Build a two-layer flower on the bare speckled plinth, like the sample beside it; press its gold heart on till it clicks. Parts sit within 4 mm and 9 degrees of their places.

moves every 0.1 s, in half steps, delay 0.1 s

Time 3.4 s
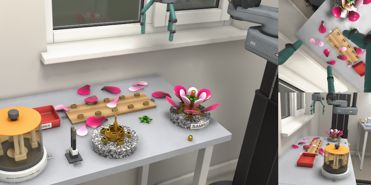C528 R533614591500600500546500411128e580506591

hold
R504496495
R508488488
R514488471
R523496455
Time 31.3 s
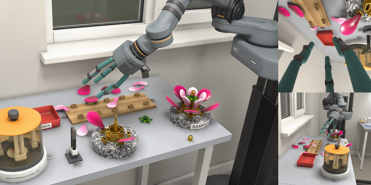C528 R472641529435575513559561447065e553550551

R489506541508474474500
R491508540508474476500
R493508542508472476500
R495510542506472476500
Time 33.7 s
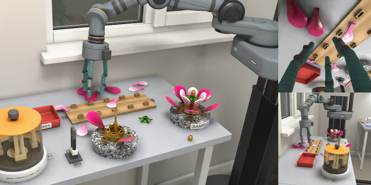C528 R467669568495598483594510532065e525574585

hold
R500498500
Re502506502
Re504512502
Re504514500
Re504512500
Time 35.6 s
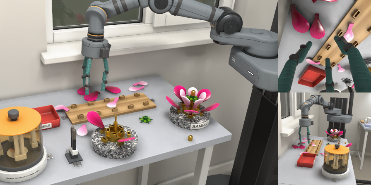C528 R466667571495600493599506516077e526578583

R497502520518530499500
R497502520518530499500
R497504520518530501500
R495506518518528501500
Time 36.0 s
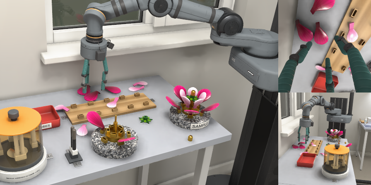C528 R466667576496600507600505494077e526581578

R495508518518528501500
R495510520518528503500
R497514522516528505500
R499518520514522505500
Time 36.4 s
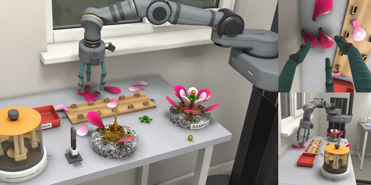C528 R465670580497598520596509473077e525587573

R497518516510514503500
R497512510
R500504504502502500500
R500500500
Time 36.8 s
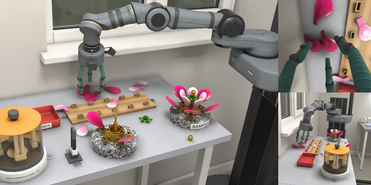C528 R464672582497597525594511467077e524591572

hold
hold
hold
hold
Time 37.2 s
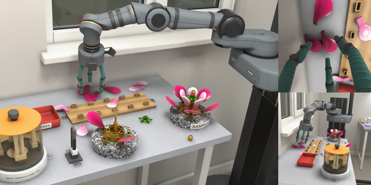C528 R464672582497597525594511467077e524591572

R500516506
R497530510
R497534510
R498528506
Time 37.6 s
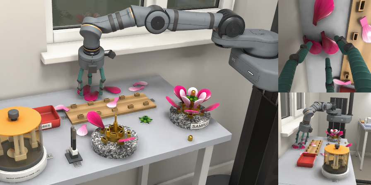C528 R464678584497597525594511467077e524595573

R498520504
R500512502
R498504502
hold
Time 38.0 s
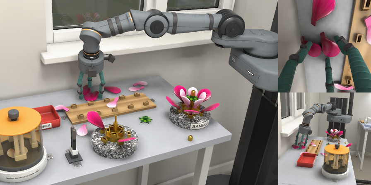C528 R464680584497597525594512467077e524598573

hold
R502500500500500500476
hold
R500500500
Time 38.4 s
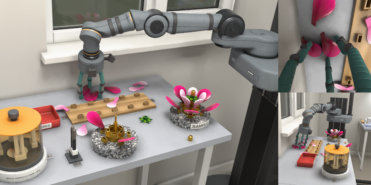C528 R464680585497597525594512467070e524597573

hold
hold
hold
hold
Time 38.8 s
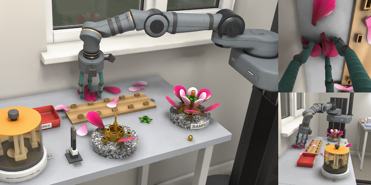C528 R464680584497597525594512467065e524598573

hold
hold
R500494500
R500486500
R500480500
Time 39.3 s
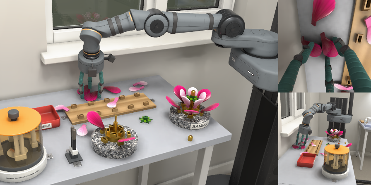C528 R464679584497597525594512467065e524596573

R500478500
R500476500
R500476500
R502486500
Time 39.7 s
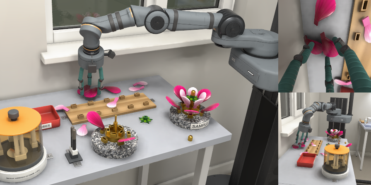C528 R464674584497597525594512467065e524593573

hold
hold
hold
R501482492
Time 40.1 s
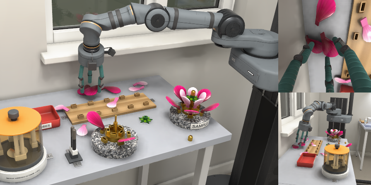C528 R464673584497597525594512467065e524592573

R503462478498502504500
R507448450491504507500
R513444429487504511500
R516448415485506515500
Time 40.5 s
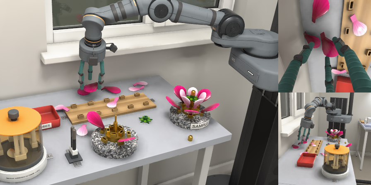C528 R466662572491598519592516464065e527578570

R518454405483508519500e543418485
R519462401481508519500e543434485
R519468403479506517500
R517472401477506516500
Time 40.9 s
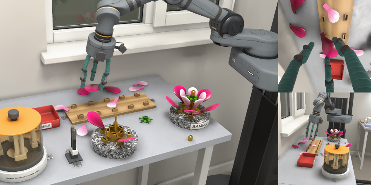C528 R469655554479597508587523457065e536562566

R519476397477508518500
R519480397477508518500
R519484397477506518500
R517490397475506516500
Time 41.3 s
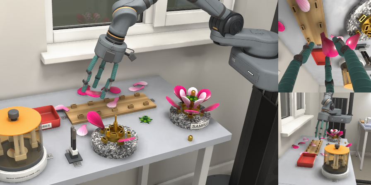C528 R473650528463593492580527447065e545555561

R517494397475508516500
R517500397475506516500
R519506395475506516500
R519516399477506514500
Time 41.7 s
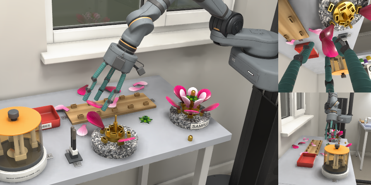C528 R476650509453586479575526439065e550554553

R516526407479504513500
R513536429484502507500
R509538458490502503500
R503534484
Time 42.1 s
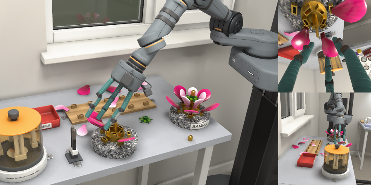C528 R480658492447580471572523435065e551562547

R498526496498500502500
R498514502
hold
hold
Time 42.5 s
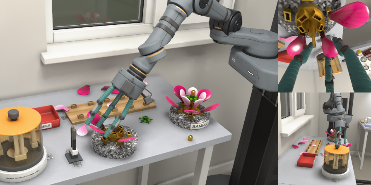C528 R479661492447579470572523435065e551566548

hold
R500504500500502500500
R500508500502504502500
R500508500502502502500
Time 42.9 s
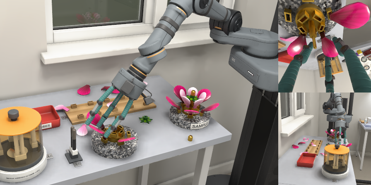C528 R479662492446579471571524434065e552567547

R500506500
R498506502
R500506500
R500504500
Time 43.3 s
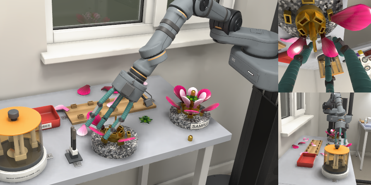C528 R479663493446579471571525434065e551569547

hold
hold
R500506500
R500512500
R500512500
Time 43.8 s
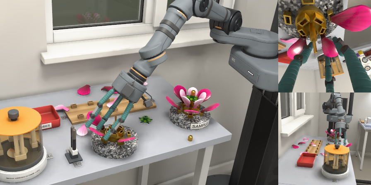C528 R479664492446579471571525434065e551570547

R500508500500500500510
hold
hold
hold
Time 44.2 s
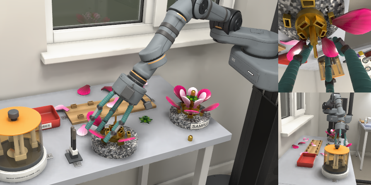C528 R479665492446579471571525434075e551571547

R502498502
R512482507
R525466516
R540456539500504500500
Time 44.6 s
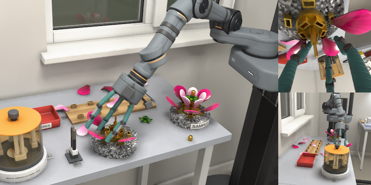C528 R481663493446579471571525434075e554567550

R548456563500512498500
R546464585502520496500
R540474595502524494500
R535484603503528492500
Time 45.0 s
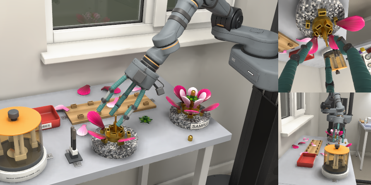C528 R492653510444580479562524426075e563558561

R531492606503532492500
R527496608502534494500
R523500608502536496500
R517506609504536496500
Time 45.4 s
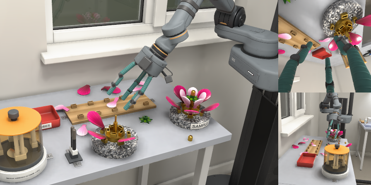C528 R497652530443582491546523414075e569553571

R513508609504536498500
R509512609502536500500
R507514609502538500500
R503518610504538502500
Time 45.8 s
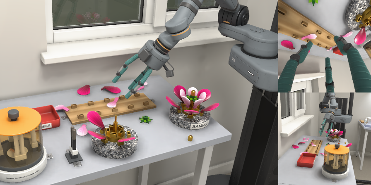C528 R500654557444582510518524405075e572552579

R497522606504536504500
R491526606504536504500
R485528603504534504500
R477534601504532506500
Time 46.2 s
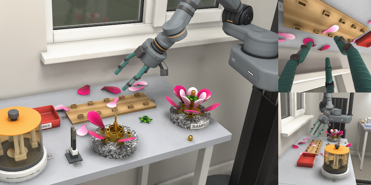C528 R498659580446580526492526404075e570557584

R474540594501528508500
R471540576502522506500
R468538558502516504500
R470532534
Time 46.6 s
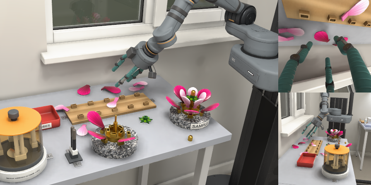C528 R492668597448577537474527407075e563566589

R477524516500502502500
R488512505
hold
hold
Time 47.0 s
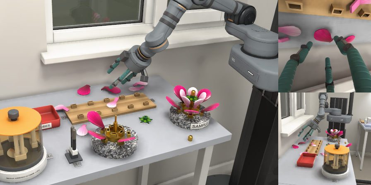C528 R489671599448577537473526408075e560569590

hold
hold
R491512507
R483524513
R481528515500502498500
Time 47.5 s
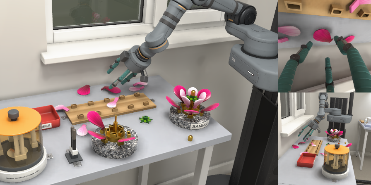C528 R488673600448577537473527408075e559572590

R485522511
R492514505
R494508504
hold
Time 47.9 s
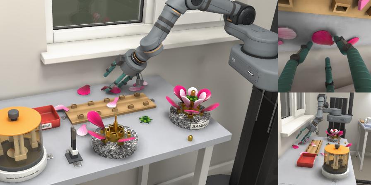C528 R485677603449577538472527408075e556575591

hold
hold
R500500500500500502475
hold
